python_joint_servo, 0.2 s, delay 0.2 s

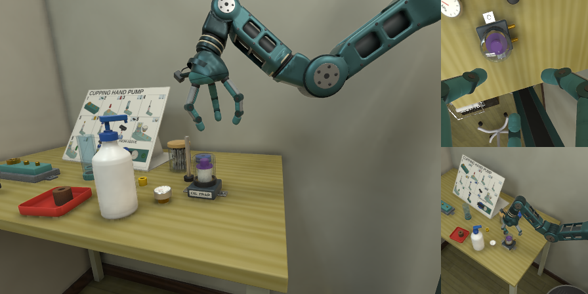R joints -16 45 86 17 -106 151, 563 155 202, -11 -16 -98, -59 -79 20, 80, tips 0 -49 152, 41 24 152, -42 24 152. Torso joints 811. Base. Camera 354 629 261, 38 -89 -24, -92 -39 -2
arm.servo_j([-0.284, 0.786, 1.499, 0.303, -1.858, 2.643])
arm.gripper.move(0.080)
arm.move_thumb(0.000, -0.049, 0.152)
arm.move_index(0.041, 0.024, 0.152)
arm.move_middle(-0.042, 0.024, 0.152)
torso.move(0.811)
base.move(0.000, 0.000, 0.000)

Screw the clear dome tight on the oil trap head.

finish()
